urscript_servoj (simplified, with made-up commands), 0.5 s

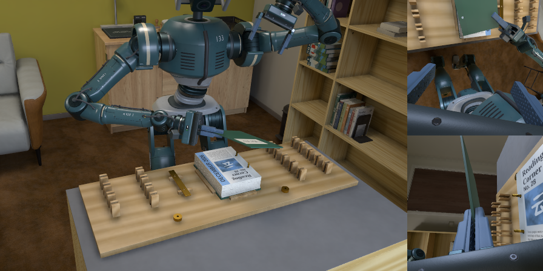R joints 28 53 -58 125 -2 -6 123, 423 -34 1006, 54 84 -4, 24 -21 -95, 3. L joints 117 59 -63 119 -48 97 -115, 293 166 1268, 11 -41 -90, -21 -90 38, 110. Torso joints 420. Base. Camera 1456 -485 1609, -82 31 -48, 32 94 6
right: servoj([0.4871, 0.9199, -1.0186, 2.1814, -0.0267, -0.0972, 2.1504])
right: rq_move(247)
left: servoj([2.0482, 1.0378, -1.1078, 2.0839, -0.8331, 1.6993, -2.0020])
left: rq_move(0)
set_torso([0.420])
set_base([0.000, 0.000, 0.0000])

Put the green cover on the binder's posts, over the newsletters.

right: servoj([0.0279, 0.8620, -0.7101, 2.1893, -0.0694, -0.0745, 2.1857])
right: rq_move(254)
set_base([0.000, 0.000, -0.0001])
